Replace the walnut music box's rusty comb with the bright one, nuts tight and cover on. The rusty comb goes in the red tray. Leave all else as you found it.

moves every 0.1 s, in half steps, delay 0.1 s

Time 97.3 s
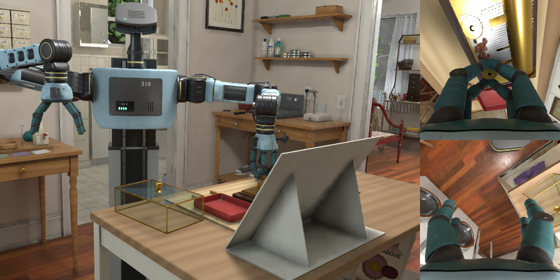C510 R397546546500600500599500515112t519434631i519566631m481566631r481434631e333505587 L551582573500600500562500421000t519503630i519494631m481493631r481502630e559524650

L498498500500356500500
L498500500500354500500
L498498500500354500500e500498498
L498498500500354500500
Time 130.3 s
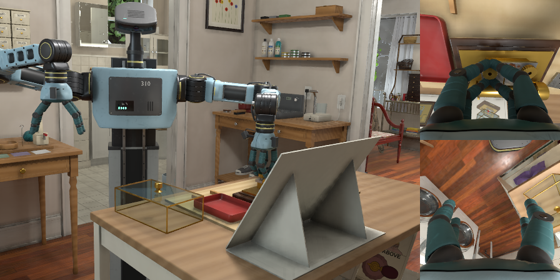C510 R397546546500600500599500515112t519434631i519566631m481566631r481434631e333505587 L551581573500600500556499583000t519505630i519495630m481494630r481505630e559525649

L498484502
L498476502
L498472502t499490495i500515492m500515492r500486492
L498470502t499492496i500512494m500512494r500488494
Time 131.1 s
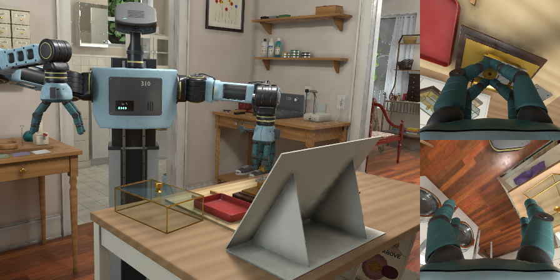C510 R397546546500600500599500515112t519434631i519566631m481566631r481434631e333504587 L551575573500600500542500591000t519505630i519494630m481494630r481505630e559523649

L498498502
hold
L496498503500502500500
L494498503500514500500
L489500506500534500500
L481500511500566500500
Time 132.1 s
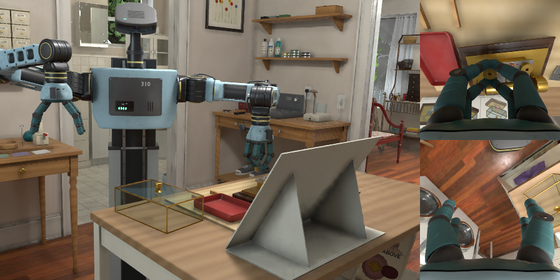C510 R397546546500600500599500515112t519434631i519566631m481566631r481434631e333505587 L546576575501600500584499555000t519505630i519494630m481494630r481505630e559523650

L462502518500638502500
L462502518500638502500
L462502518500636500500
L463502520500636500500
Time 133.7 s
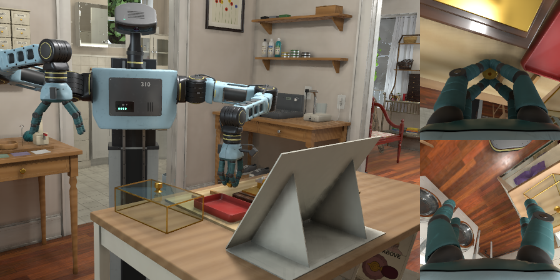C510 R397546546500600500599500515112t519434631i519566631m481566631r481434631e333505587 L525596585500600501448501414000t519505630i519494630m481494630r481505630e559527652

L498534502
L500518502
Lt500490495i500515492m500515492r500486492
Lt500492496i500512494m500512494r500489494
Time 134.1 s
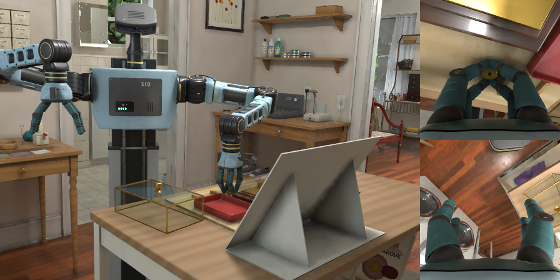C510 R397546546500600500599500515112t519434631i519566631m481566631r481434631e333505587 L525600585500600500448500415000t519505630i519494630m481494630r481505630e559529651

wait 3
L500500502500502500500t500493497m500497500r500503500
hold
Lm500497500r500503500
Lm500497500r500503500
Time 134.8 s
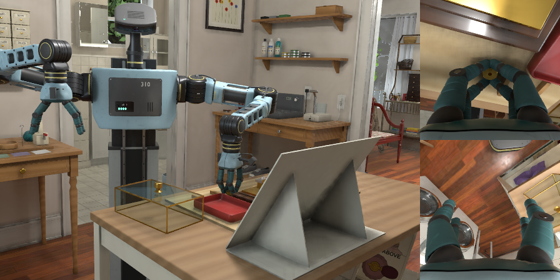C510 R397546546500600500599500515112t519434631i519566631m481566631r481434631e333505587 L525600585500600500448500415000t519505630i519494630m481492631r481507630e559529652

Lm500496500r500503500
Lm500496500r500503499
Lm500495500r500503499
Lm500495501r500504500
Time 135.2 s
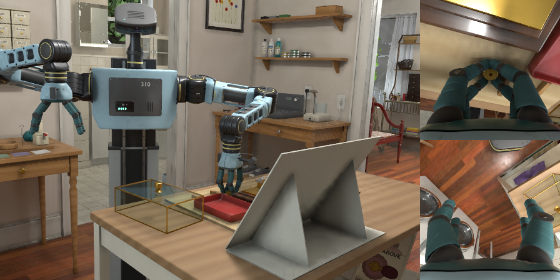C510 R397546546500600500599500515112t519434631i519566631m481566631r481434631e333505587 L525600585500600500447500415000t519506630i519494630m481488630r481510630e559529652

Lm500495501r500506501
Lm500494501r500507502
Lr500507502
Lm500495500r500507501
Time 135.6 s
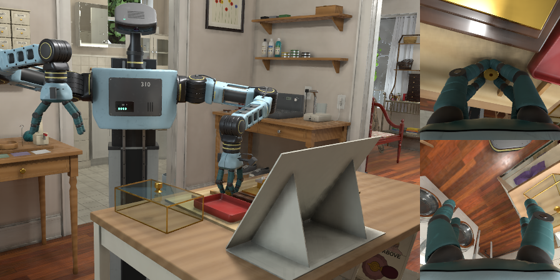C510 R397546546500600500599500515112t519434631i519566631m481566631r481434631e333505587 L525600585500600500447500415000t519506630i519494630m481483631r481516630e559529652

Lm500495500r500506501
Lm500495500r500506501
L498494500t499517501i500483501m500499500r500503501
L498482500t499518500i500482500r500504500
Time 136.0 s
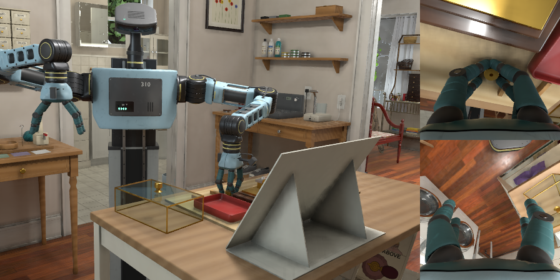C510 R397546546500600500599500515112t519434631i519566631m481566631r481434631e333505587 L526600585500600500447500415000t519506630i519494630m481477632r481520631e559529652

L498462500t500516501i500483501r500504500
L498442502t500506500i500492500r500504500
L504418501500508500500r500502500
L512396502500524500500
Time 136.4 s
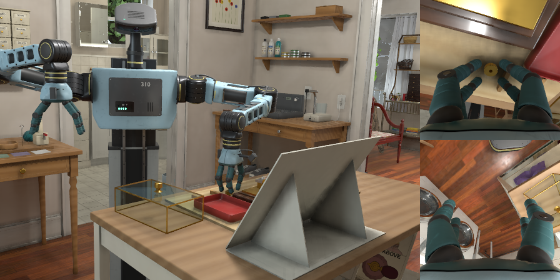C510 R397546546500600500599500515112t519434631i519566631m481566631r481434631e333505587 L525594585500600500447500415029t519523631i519477631m481477632r481524631e559527653

L527392502500550500500r500499500
L545406503500580500500
L557432505502604500500
L567460504502618500500
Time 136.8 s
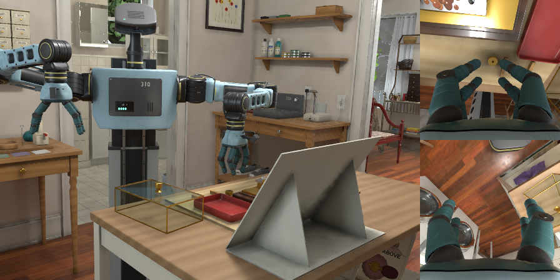C510 R397546546500600500599500515112t519434631i519566631m481566631r481434631e333505587 L530578585500600499425500434030t518523631i519477631m481477632r481523631e560523656

L569480503502624500500e503490520
L571492503500624500500e503492520
L572496505500626500500e501494518
L570498505500626500500e500498516
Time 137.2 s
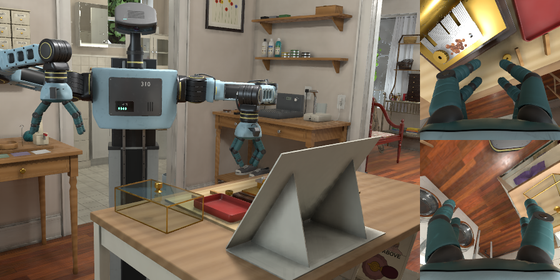C510 R397546546500600500599500515112t519434631i519566631m481566631r481434631e333505587 L541575585500600500400500495030t518523631i519477631m481477632r481523631e560522660

L570498505500626498500e500500512
L569498503500626498500e500500510
L569500503500624498500e501500506
L567500504500622500500e501498504
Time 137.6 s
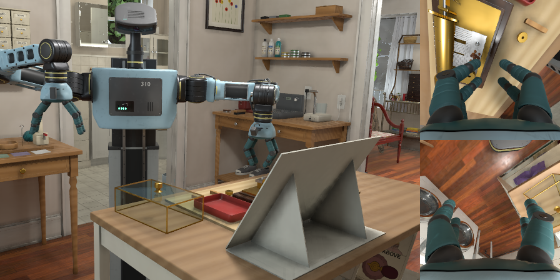C510 R397546546500600500599500515112t519434631i519566631m481566631r481434631e333505587 L551575585500600500415500553030t518523631i519477631m481477632r481523631e560522662

L559502505500606500500
L545502505500582498500
L529502504500554498500
hold
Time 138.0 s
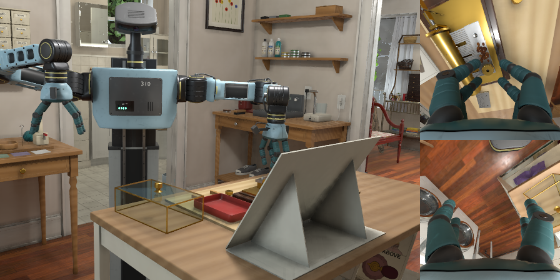C510 R397546546500600500599500515112t519434631i519566631m481566631r481434631e333505587 L561575586499600500461500592030t518523631i519477631m481477632r481523631e560522662

hold
L500498502500504500500
hold
hold
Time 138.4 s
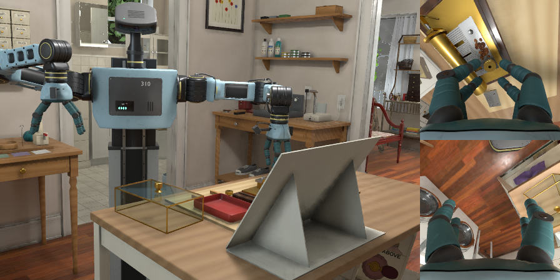C510 R397546546500600500599500515112t519434631i519566631m481566631r481434631e333505587 L563575586500600500473500596030t518523631i519477631m481477632r481523631e560522662

hold
L498506500t500495500i500505500m500506500r500495500
L496514501
L496524501t500495500m500506500r500495500
L498530500498500498500t500499500i500501500m500503499r500498500
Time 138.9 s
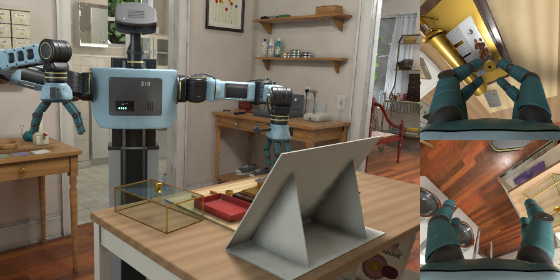C510 R397546546500600500599500515112t519434631i519566631m481566631r481434631e333505587 L563576586500600500473500596023t518520631i519480631m481481632r481520631e560522662

L498530502t500495499i500507498m500508497r500493498
L498526502t500498500i500502500m500501500r500498500
L498516502t500496499i500506498m500506498r500493498
Lt500501501i500499501m500497501r500501501
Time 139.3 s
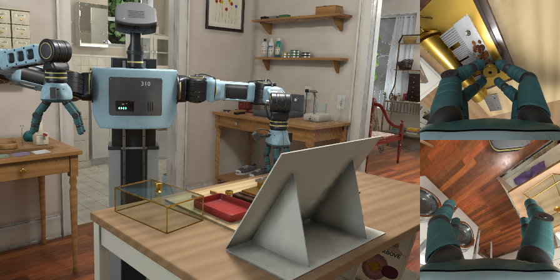C510 R397546546500600500599500515112t519434631i519566631m481566631r481434631e333505587 L563581586500600500473500596014t518515631i519485630m481487630r481515630e560523663

hold
Lr500503501
hold
hold
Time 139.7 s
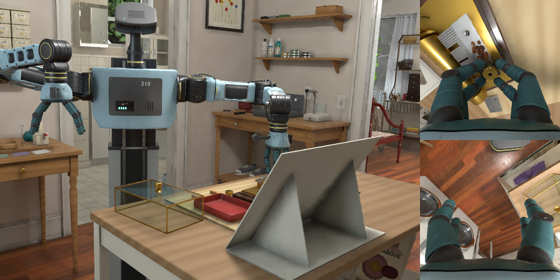C510 R397546546500600500599500515112t519434631i519566631m481566631r481434631e333505587 L563582586500600499473501596016t518516632i519484631m481484631r481516631e560523663

Lt500494499i500505500m500505500r500495500
hold
Lt500494500i500505500r500495500
Lt500495500i500505500m500505500r500495500
Lt500496500i500505500m500505500r500495500
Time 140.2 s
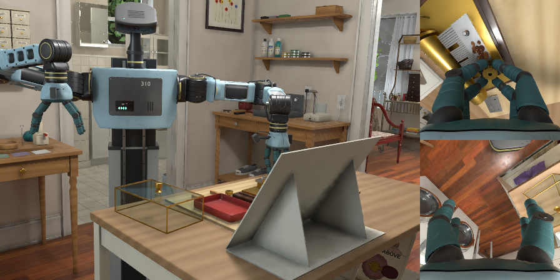C510 R397546546500600500599500515112t519434631i519566631m481566631r481434631e333505587 L563582586500600499473501596005t518510631i519489631m481489631r481511631e560523663

Lt500495500i500505500m500505500r500495500
Li500505500m500505500r500495500
L498498500500496500500t500487493i500519489m500519489r500480489
L498498500500490500500t500475482i500536471m500536471r500464471
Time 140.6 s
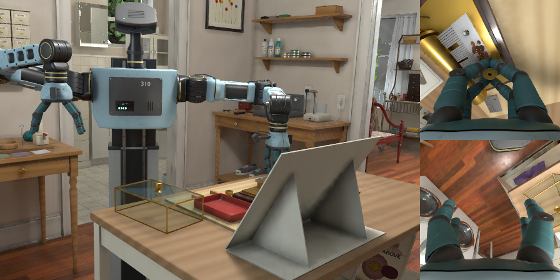C510 R397546546500600500599500515112t519434631i519566631m481566631r481434631e333505587 L563582586500600499472501596000t519506631i519494631m481493631r481505631e560523663

L498498500500480500500t500465471i500546452m500546452r500454452
L498498502500454500500t500466473i500544454m500545454r500456454
L498498502500416500500t500467474i500544455
L498498502500384500500t500469476i500543458m500543458r500458458
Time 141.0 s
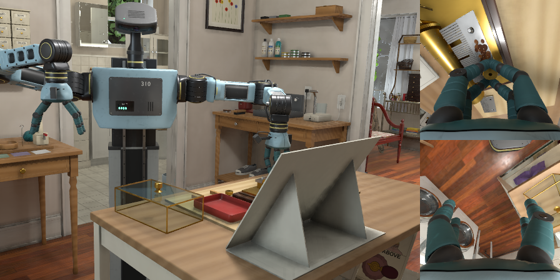C510 R397546546500600500599500515112t519434631i519566631m481566631r481434631e333505587 L563582586500600500458500591000t519504630i519495630m481495630r481504630e560523663

L498498502500366500500t500470477i500542460m500542460r500459460
L498498502498358500500t500467474i500544454m500545454r500456454
L496498503498356500500
L496498503498356500500
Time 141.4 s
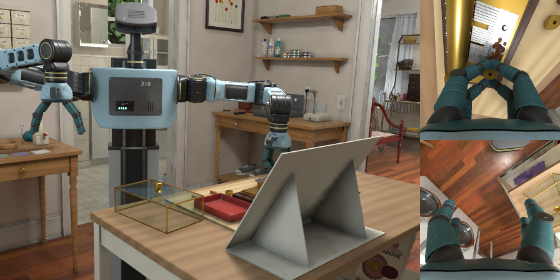C510 R397546546500600500599500515112t519434631i519566631m481566631r481434631e333505587 L563582586500600500409500541000t519504630i519495630m481495630r481504630e560523662

L498498500500356500500i500544455
L498498500500356500500t499467474
L498498500500356500500
L498498500498356500500
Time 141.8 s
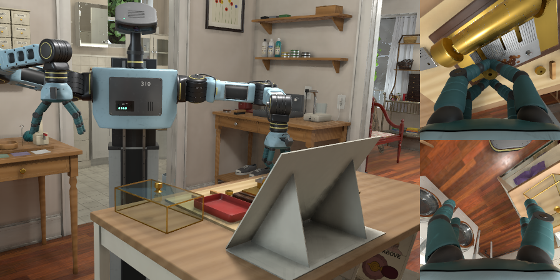C510 R397546547500600500599500515112t519434631i519566631m481566631r481434631e333505587 L563582586500600500407500463000t519504630i519495630m481495630r481503630e560523662

L498498500498354500500e502496500
L498498500500354500500t500467474
L498498500500354500500
L498498500500356500500
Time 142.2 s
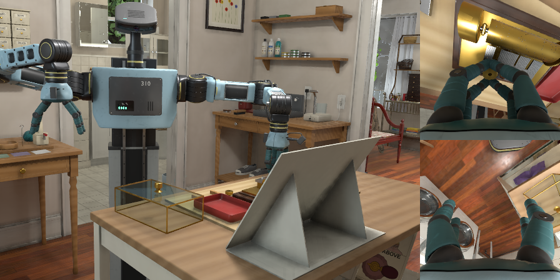C510 R397546547500600500599500515112t519434631i519566631m481566631r481434631e333504587 L563582586500600500462500407000t519504630i519495630m481495630r481503630e560523663

L498498500500356500500
L498498502500356500500
L498498502500356500500
L498498502500356500500
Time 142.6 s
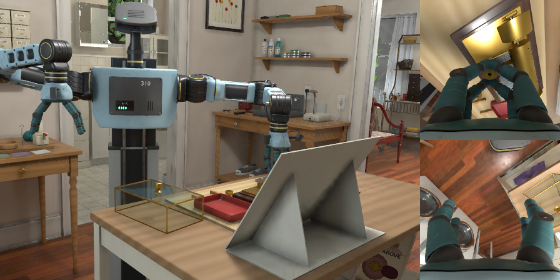C510 R397546546500600500599500515112t519434631i519566631m481566631r481434631e333504587 L563582586500600500549500413000t519504630i519495630m481495630r481503630e560523663

L498498500500354500500
L498498500500354500500
L498498500500354500500
L498498502498356500500
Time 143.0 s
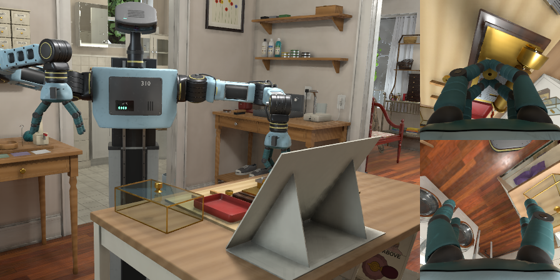C510 R397546547500600500599500515112t519434631i519566631m481566631r481434631e333504587 L563582586500600500594500465000t519504630i519495630m481495630r481503630e560523662

Re502500500 L498500502498356500500e500494498
L498500502498356500500
L498498500500356502500
L498498500500356502500
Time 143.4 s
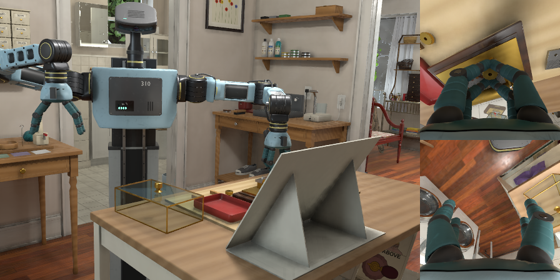C510 R397546546500600500599500515112t519434631i519566631m481566631r481434631e333504587 L563582586501600499590500543000t519504630i519495630m481495630r481503630e560523663

L498498500500356502500
L498500502500378500500
L498498502500420500500
hold
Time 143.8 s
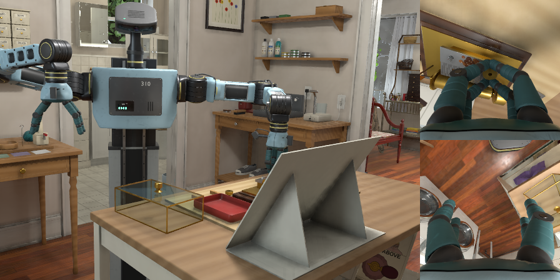C510 R397546546500600500599500515112t519434631i519566631m481566631r481434631e333504587 L563582586500600500538500593000t519504630i519495630m481495630r481503630e560523662

hold
hold
hold
L498498500500516500500m500544455r500457455
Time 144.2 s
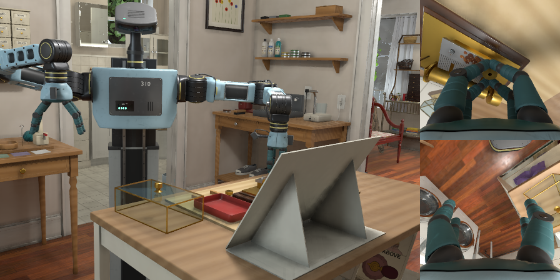C510 R397546546500600500599500515112t519434631i519566631m481566631r481434631e333504587 L563582586500600500528500596000t519504630i519495630m481495630r481503630e560523662

L498498500500536500500t500476483i500536470m500536470r500465470
L498496500500574500500t500495496i500512492m500513492r500489492
L498496502500608498500t500509501i500492500m500492500r500509500
L498498502500632498500t500511502i500489501m500490501r500511501
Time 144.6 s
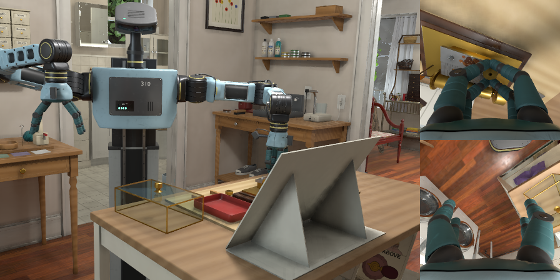C510 R397546546500600500599500515112t519434631i519566631m481566631r481434631e333504587 L563582586500600500557500582000t519507629i519494630m481494630r481506630e560523662

L498498502500642500500
L498498502500646500500
L498498502500646500500t500501500
L498498502500646500500
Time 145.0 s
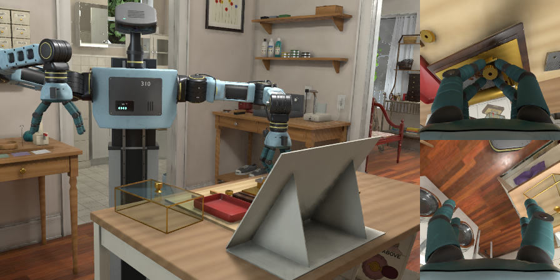C510 R397546546500600500599500515112t519434631i519566631m481566631r481434631e333504587 L563582586500600500596500527014t519516631i519485631m481485631r481515631e560523662

L498498502500646498500
L498498500500648498500
L498498500500648498500e502496498
L498498500500648500500
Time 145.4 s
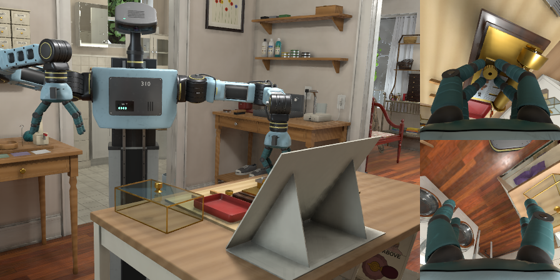C510 R397546546500600500599500515112t519434631i519566631m481566631r481434631e333504587 L563582586500600500580500440014t519515631i519484631m481485631r481515631e560523663

L498498502500646500500
L498500502500646500500
L498500502500646498500
L498498502500648498500
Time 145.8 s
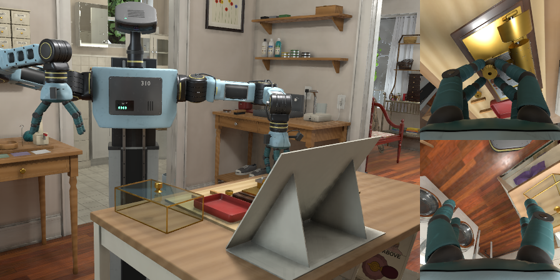C510 R397546546500600500599500515112t519434631i519566631m481566631r481434631e333504587 L563582586500600500521500402014t519515631i519484631m481485631r481515631e560523662

L498498502500648498500
L498498502500648500500
L498498502500646500500
L500498502500646500500
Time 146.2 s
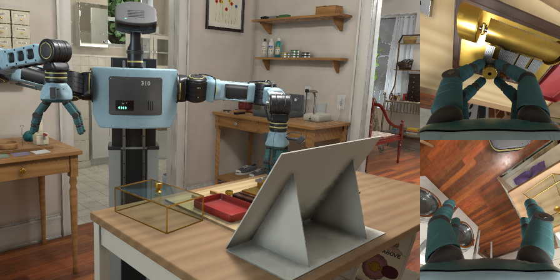C510 R397546546500600500599500515112t519434631i519566631m481566631r481434631e333504587 L563582586500600500443500418014t519515631i519484631m481485631r481515631e560523663

L500498502500646500500
L500498502500646500500
Re502500500 L498500502500648500500e499494496
L498500500500648500500
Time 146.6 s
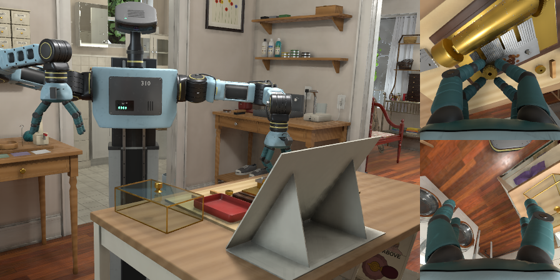C510 R397546546500600500599500515112t519434631i519566631m481566631r481434631e333504587 L563582586500600500400500494015t519515631i519484631m481485631r481515631e560523663

L498498500500648498500
L498498502500646500500
L498498502500646500500
L498498502500646500500
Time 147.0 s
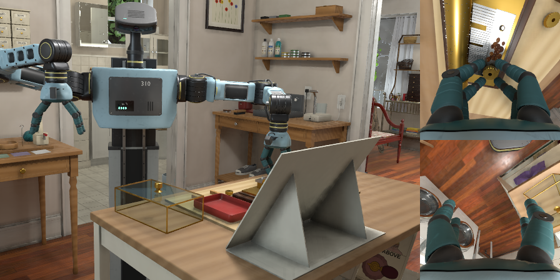C510 R397546546500600500599500515112t519434631i519566631m481566631r481434631e333504588 L563582586500600500427500569015t519515631i519484631m481485631r481515631e560523663

L498498502500640500500
L498498500500602500500
L498500502500558500500
hold
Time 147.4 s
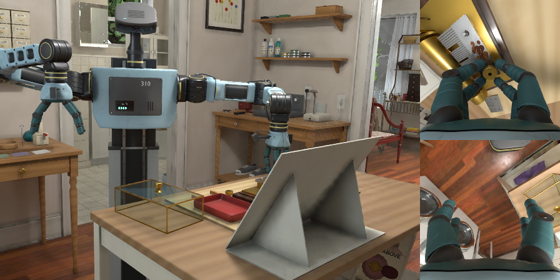C510 R397546546500600500599500515112t519434631i519566631m481566631r481434631e333504588 L563582586500600500481500598014t519515631i519484631m481485631r481515631e560523663

hold
hold
hold
L498498500t500495500i500505500m500505500r500495500
hold
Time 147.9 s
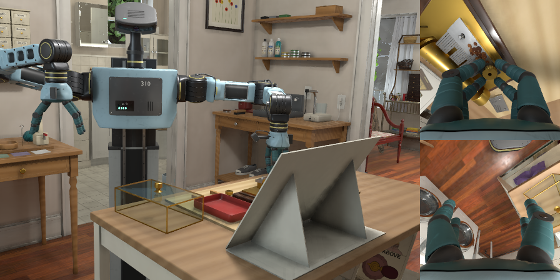C510 R397546546500600500599500515112t519434631i519566631m481566631r481434631e333504588 L563582586500600500484500599013t519514631i519485631m481486631r481514631e560523663

Lt500495500i500505500m500505500r500495500
Lt500495500i500505500m500505500r500495500
Lt500495500i500505500m500505500r500495500
L498498502t500495500i500505500m500505500r500495500
